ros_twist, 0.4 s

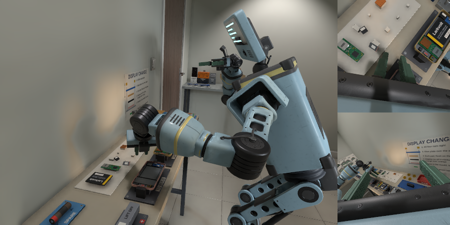R 416 -36 369, 50 86 -7, 85 -51 -11, 110. L 418 545 68, 39 -40 -83, -72 -70 0, 25. Base. Camera -43 1112 459, 50 -81 -30, -85 -53 4

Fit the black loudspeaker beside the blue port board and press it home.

right_twist: {linear: {x: 0.000, y: 0.000, z: 0.000}, angular: {x: 0.00, y: 0.00, z: 0.00}}
right_gripper: {position: 0.110}
left_twist: {linear: {x: 0.145, y: 0.018, z: -0.001}, angular: {x: -0.10, y: -0.20, z: 1.06}}
left_gripper: {position: 0.025}
cmd_vel: {linear: {x: 0.000, y: 0.000}, angular: {z: 0.000}}
